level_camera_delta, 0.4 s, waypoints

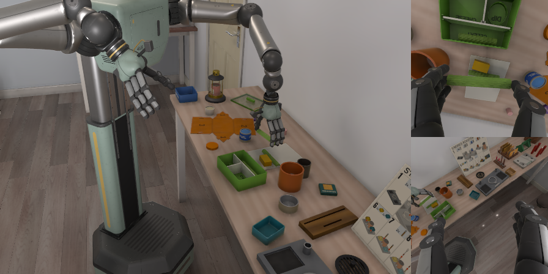R -117 408 911, 66 73 -15, -27 5 -96, 126, tips 0 -75 145, 23 74 147, 0 74 147, -23 74 147. L 262 748 1301, 0 100 0, -48 0 88, 119, tips 0 69 145, 23 -63 147, 0 -68 146, -23 -64 147. Base. Camera 903, 1 51 86, 100 -1 0

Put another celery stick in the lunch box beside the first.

R500499501500500500500 L430510440500506500486t500498501i500499500m500505502r500498500 B500500500
